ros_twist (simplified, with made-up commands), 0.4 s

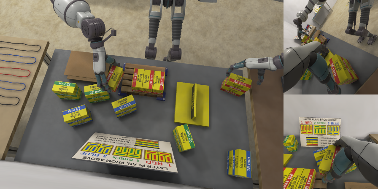R 649 -298 198, 15 47 -87, 96 -29 1, 118, tips 21 -8 152, 31 134 151, 7 127 154. L 583 389 160, 25 -8 -97, 32 95 1, 119, tips 22 23 147, 30 -139 148, 6 -140 149. Camera 1075 -135 1037, -38 -2 -93, -6 100 1

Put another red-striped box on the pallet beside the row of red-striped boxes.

right_twist: {linear: {x: -0.109, y: 0.070, z: -0.138}, angular: {x: -0.01, y: 0.01, z: 0.40}}
right_gripper: {position: 0.103}
right_thumb: {thumb_x: 0.000, thumb_y: 0.000, thumb_z: 0.000}
right_index: {index_x: 0.000, index_y: 0.000, index_z: 0.000}
right_middle: {middle_x: 0.000, middle_y: 0.000, middle_z: 0.000}
left_twist: {linear: {x: 0.000, y: 0.000, z: 0.000}, angular: {x: 0.00, y: 0.00, z: 0.00}}
left_gripper: {position: 0.119}
left_thumb: {thumb_x: 0.000, thumb_y: 0.000, thumb_z: 0.000}
left_index: {index_x: 0.000, index_y: 0.000, index_z: 0.000}
left_middle: {middle_x: 0.000, middle_y: 0.000, middle_z: 0.000}
